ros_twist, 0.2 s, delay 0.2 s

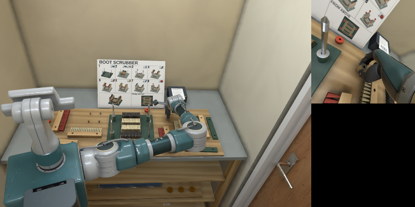R 468 -606 47, 0 0 -100, 93 -37 0, 13, tips 15 35 122, 23 64 125, 6 63 124, -10 41 64, -21 40 58. Base. Camera -437 -106 996, 70 -32 -64, -36 -93 7

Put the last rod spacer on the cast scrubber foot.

twist: {linear: {x: 0.000, y: 0.001, z: 0.052}, angular: {x: 0.00, y: 0.00, z: 0.00}}
gripper: {position: 0.000}
thumb: {thumb_x: -0.007, thumb_y: -0.024, thumb_z: 0.021}
index: {index_x: 0.002, index_y: 0.015, index_z: 0.010}
middle: {middle_x: 0.002, middle_y: 0.015, middle_z: 0.010}
ring: {ring_x: 0.000, ring_y: -0.001, ring_z: -0.013}
little: {little_x: -0.003, little_y: 0.000, little_z: -0.008}
cmd_vel: {linear: {x: 0.000, y: 0.000}, angular: {z: 0.00}}
